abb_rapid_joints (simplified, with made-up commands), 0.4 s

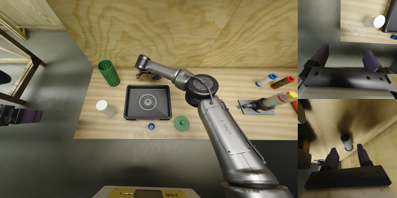R joints 80 -2 -102 50 -120 94 -57, 659 -45 61, 23 -52 -82, 92 40 0, 52. L joints 50 107 -28 139 -72 84 34, 291 407 318, 23 -4 -97, -9 -100 2, 94. Torso joints 277. Base. Head 2 66. Camera 220 2 623, 41 1 -91, 3 -100 0
T_ROB_R: MoveAbsJ [80.4,-2.3,-101.8,50.1,-120.0,93.6,-56.9], v10, fine, tool0;
T_ROB_R: g_MoveTo 51.6;
T_ROB_L: MoveAbsJ [49.7,107.1,-28.0,139.1,-72.1,84.5,34.4], v10, fine, tool0;
T_ROB_L: g_MoveTo 94.0;
Set_torso [276.6];
Set_base [0.0,0.0,0.0];
Set_head [1.6,65.9];

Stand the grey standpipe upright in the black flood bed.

T_ROB_R: MoveAbsJ [77.8,-2.3,-103.1,45.6,-121.0,89.5,-59.4], v100, fine, tool0;
T_ROB_R: g_MoveTo 43.7;
